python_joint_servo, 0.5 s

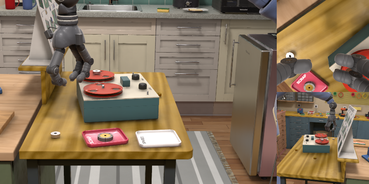R joints 123 -2 -119 80 -67 38 -77, 803 167 132, -1 -1 -100, -38 -92 1, 37, tips 0 -30 159, 15 29 160, -15 29 160. Torso joints 547. Base. Camera 355 1443 512, 18 -94 -29, -98 -19 2
arm.servo_j([2.155, -0.033, -2.081, 1.392, -1.165, 0.669, -1.343])
arm.gripper.move(0.037)
arm.move_thumb(0.000, -0.030, 0.159)
arm.move_index(0.015, 0.029, 0.160)
arm.move_middle(-0.015, 0.029, 0.160)
torso.move(0.547)
base.move(0.000, 0.000, 0.000)

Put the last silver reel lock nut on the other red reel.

arm.servo_j([2.129, -0.235, -2.148, 1.209, -1.078, 0.746, -1.661])
arm.move_index(0.015, 0.030, 0.159)
arm.move_middle(-0.015, 0.030, 0.160)
